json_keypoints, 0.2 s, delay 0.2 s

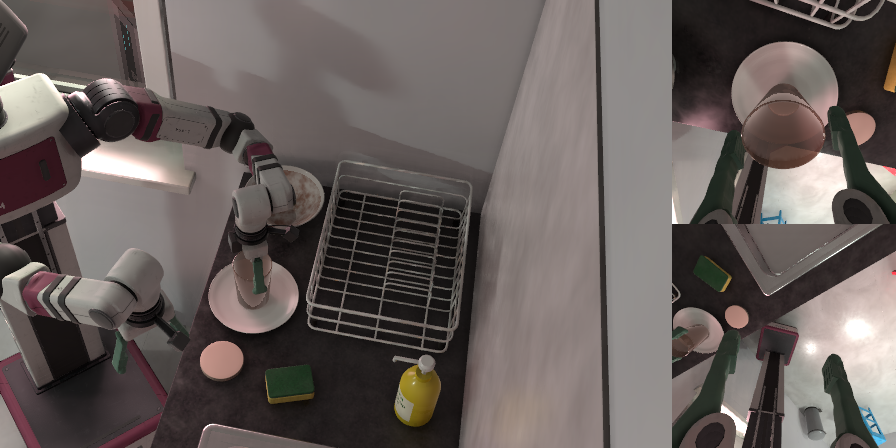R 526 57 341, 0 0 -100, 0 -100 0, 100. L 337 364 120, 0 0 -100, 97 -26 0, 100. Camera 1255 -162 1594, -49 39 -78, 57 82 6
{"right": {"points": [526.4, 57.2, 461.1, 526.0, 117.3, 341.1, 526.0, -2.7, 341.1]}, "left": {"points": [337.0, 364.4, 240.1, 394.8, 348.7, 120.1, 279.2, 379.9, 120.1]}}

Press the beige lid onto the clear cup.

{"right": {"points": [526.3, 57.2, 461.1, 526.0, 117.3, 341.2, 525.9, -2.7, 341.1]}, "left": {"points": [346.6, 352.3, 277.6, 404.3, 336.8, 157.5, 288.1, 365.9, 157.7]}}
